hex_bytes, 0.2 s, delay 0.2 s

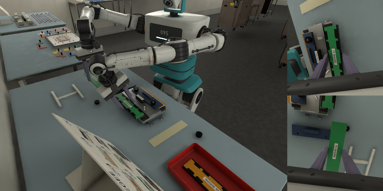R -266 447 787, 0 100 0, -80 0 -60, 49. L -78 498 616, 34 91 25, -73 42 -54, 48. Base. Camera 1404, 0 59 81, 100 0 0

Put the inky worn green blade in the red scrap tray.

8D57D07FB8287F5800A969477606DF7C47FE801AAC800800800
